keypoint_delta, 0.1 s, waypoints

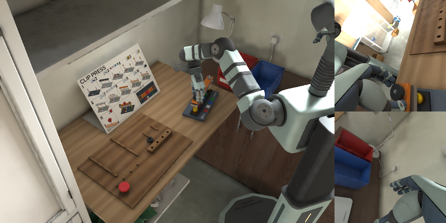R 760 774 1285, 0 100 0, -30 0 95, 81, tips 13 -10 103, 18 89 104, 3 90 105, -11 90 102. L 139 955 1119, 1 100 1, -35 -1 94, 38, tips 13 -14 104, 20 -64 105, 5 -65 105, -9 -34 55. Base. Camera 1091, 0 69 73, 100 0 0

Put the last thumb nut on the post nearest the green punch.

R500500500500500500500500500 L489470492493500501505500497t500500500r500500499 B500500500
